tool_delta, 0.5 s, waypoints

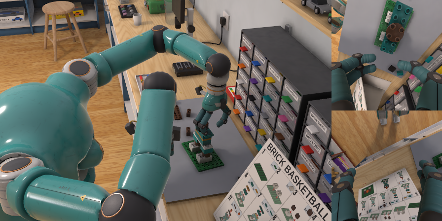R -16 677 730, 0 100 1, 18 -1 98, 126, tips 0 -75 146, 12 74 147, -12 74 147. L 147 796 1047, -2 100 -2, 79 3 61, 39, tips 0 29 130, 12 -27 131, -12 -27 131. Base. Camera 955, 0 57 82, 100 1 0

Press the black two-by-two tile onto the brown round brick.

R500500500 L403516560498498420501t500500500i500500500m500500500 B500500500
